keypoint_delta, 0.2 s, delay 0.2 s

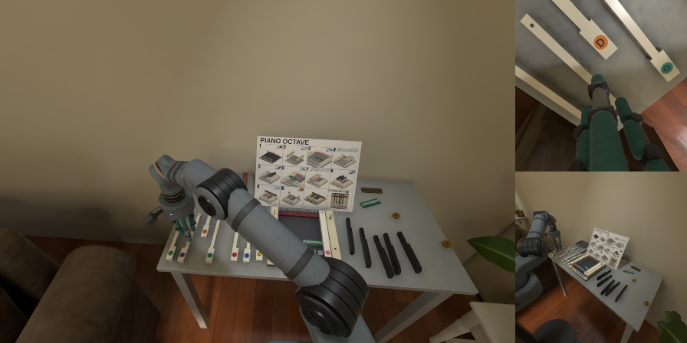R -252 732 486, 0 100 -1, 99 0 -12, 34. Base. Camera 800, 0 67 75, 100 0 0

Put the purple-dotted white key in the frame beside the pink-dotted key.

R501508501498499501498500500 B500500500
